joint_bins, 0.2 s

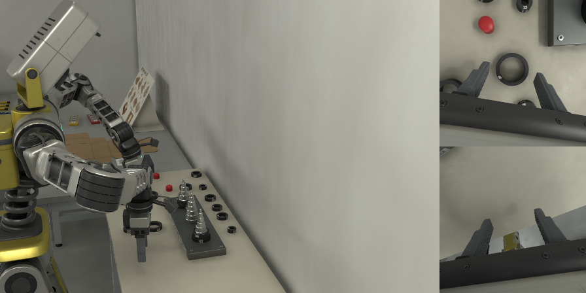R joints 103 72 -124 139 -104 73 -97, 277 -254 71, 0 0 -100, -26 -97 0, 68. L joints 94 63 -121 128 -125 55 -122, 390 219 44, 34 -12 -93, -32 -95 0, 73. Torso joints 460. Base. Camera 51 -1527 813, 31 89 -33, 94 -33 0

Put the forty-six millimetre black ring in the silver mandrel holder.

128 128 128 128 128 128 128 158 125 127 127 126 124 126 130 168 128 128 128 128
